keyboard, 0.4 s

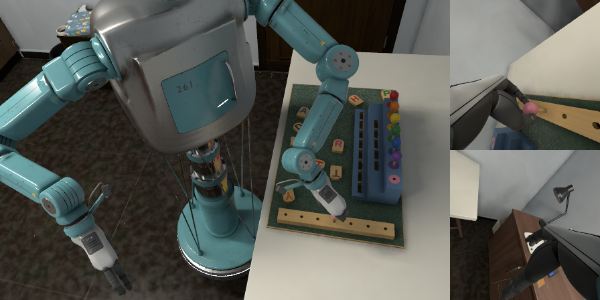R -364 850 356, 0 100 0, 53 0 -85, 96, tips 15 -12 123, 21 106 124, 4 106 125. L 198 997 549, 27 94 21, -60 0 80, 12, tips 16 -28 124, 16 -66 125, 6 -43 71. Camera 1086, -9 77 63, 99 12 0

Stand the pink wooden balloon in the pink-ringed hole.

L> d9 r38 w5 q1 x12 middle 0 0 -3
